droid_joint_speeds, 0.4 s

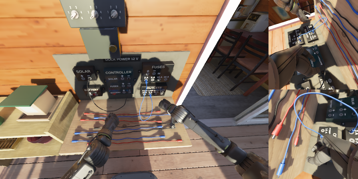R joints 12 47 -36 113 9 -47 -12, 521 -241 79, 54 -43 -73, 62 78 0, 12, tips 13 22 105, 12 57 106, 6 37 62, -8 34 55, -18 33 50. L joints -12 28 -39 137 -37 -52 -20, 412 115 155, 80 43 -43, -52 85 -10, 12, tips 13 -22 105, 12 -57 106, 6 -37 62, -8 -34 55, -18 -33 49. Torso joints 687. Base. Camera 132 -5 654, 70 -4 -71, -6 -100 0

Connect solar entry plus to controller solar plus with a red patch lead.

[-0.19, -0.33, 0.11, -0.13, -0.55, -0.22, 0.32, 0.85, 0.000, 0.000, 0.000, 0.000, 0.000, 0.000, 0.000, 0.000, 0.000, 0.000, 0.000, 0.000, 0.000, 0.000, 0.000, -0.14, -0.03, 0.47, -0.30, 0.06, -0.01, 0.44, 0.84, 0.000, 0.000, 0.000, 0.000, 0.000, 0.000, 0.000, 0.000, 0.000, 0.000, 0.000, 0.000, 0.000, 0.000, 0.000, 0.000, 0.000, 0.000, 0.000]
